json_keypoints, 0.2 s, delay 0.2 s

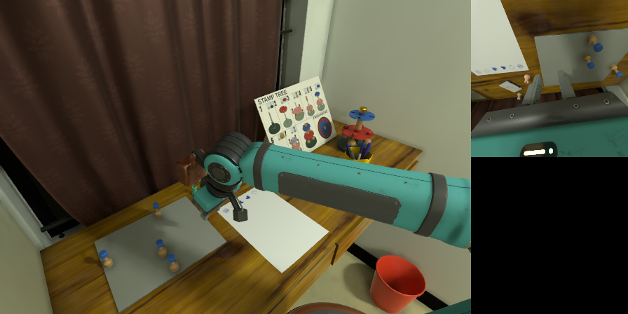R 466 46 139, 38 -4 -92, 9 100 -1, 32. Camera 119 359 617, 52 -64 -56, -79 -61 -4
{"arm": {"points": [419.7, 51.8, 249.4, 463.5, 20.4, 139.0, 468.2, 72.4, 138.5]}}

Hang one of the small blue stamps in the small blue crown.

{"arm": {"points": [439.8, 153.6, 216.4, 493.4, 129.5, 108.6, 491.5, 181.6, 108.6]}}
